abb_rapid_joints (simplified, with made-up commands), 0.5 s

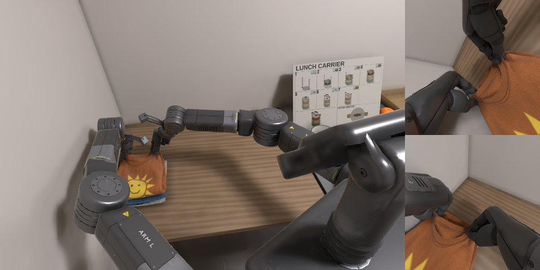R joints 91 1 -85 50 67 -61 83, 671 83 80, -7 48 -87, 92 -30 -24, 0, tips 14 44 124, 24 45 124, 3 47 126, -10 43 56, -22 42 51. L joints 106 15 -122 43 -68 48 158, 719 189 81, 4 34 -94, -75 63 20, 0, tips 14 -39 125, 25 -51 126, 7 -52 126, -10 -43 55, -22 -42 51. Torso joints 227. Base. Camera 30 249 764, 61 -38 -69, -56 -83 -4
T_ROB_R: MoveAbsJ [90.7,0.9,-85.5,50.2,67.1,-61.2,82.9], v10, fine, tool0;
T_ROB_R: g_MoveTo 0.0;
T_ROB_R: Set_thumb [14.3,44.0,123.8];
T_ROB_R: Set_index [24.1,44.9,123.8];
T_ROB_R: Set_middle [2.8,47.1,125.8];
T_ROB_R: Set_ring [-10.2,42.9,56.0];
T_ROB_R: Set_little [-22.0,41.9,51.0];
T_ROB_L: MoveAbsJ [105.6,15.5,-121.7,43.2,-67.9,48.5,157.5], v10, fine, tool0;
T_ROB_L: g_MoveTo 0.0;
T_ROB_L: Set_thumb [13.9,-39.0,125.1];
T_ROB_L: Set_index [25.4,-50.5,125.8];
T_ROB_L: Set_middle [6.8,-51.8,125.7];
T_ROB_L: Set_ring [-9.8,-43.4,55.3];
T_ROB_L: Set_little [-22.1,-41.7,50.8];
Set_torso [226.8];
Set_base [0.0,0.0,0.0];

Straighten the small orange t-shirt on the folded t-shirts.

T_ROB_R: MoveAbsJ [90.5,0.8,-85.0,48.3,67.6,-60.7,81.0], v20, fine, tool0;
T_ROB_R: Set_thumb [16.9,63.2,115.5];
T_ROB_R: Set_index [20.4,37.4,121.0];
T_ROB_R: Set_middle [4.9,37.7,120.3];
T_ROB_R: Set_ring [-10.2,42.9,55.2];
T_ROB_R: Set_little [-21.4,41.4,51.2];
T_ROB_L: MoveAbsJ [105.6,15.5,-121.9,43.8,-68.2,48.2,158.1], v10, fine, tool0;
T_ROB_L: Set_thumb [17.1,-62.4,116.0];
T_ROB_L: Set_index [21.3,-40.7,121.8];
T_ROB_L: Set_middle [5.7,-42.2,120.4];
T_ROB_L: Set_ring [-9.9,-43.7,55.2];
T_ROB_L: Set_little [-21.7,-41.5,51.2];
Set_base [0.2,0.1,0.0];
